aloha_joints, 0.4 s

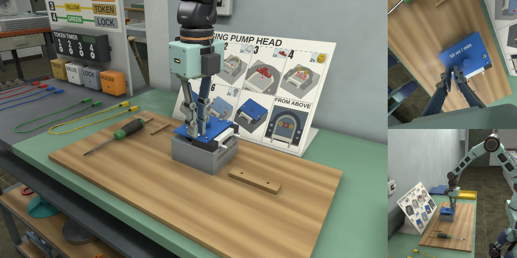R joints -3 35 -14 104 12 43 88, 517 -65 917, 0 0 -100, 97 -26 0, 9. Torso joints 377. Base. Camera 65 -375 1191, 73 51 -45, 57 -82 0
[-0.061, 0.606, -0.250, 1.808, 0.206, 0.751, 1.536, 0.07, 0.377, 0.000, 0.000, 0.000]

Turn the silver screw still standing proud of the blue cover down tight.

[-0.188, 0.641, -0.424, 1.796, 0.358, 0.773, 2.116, 0.14, 0.377, 0.000, 0.000, 0.000]
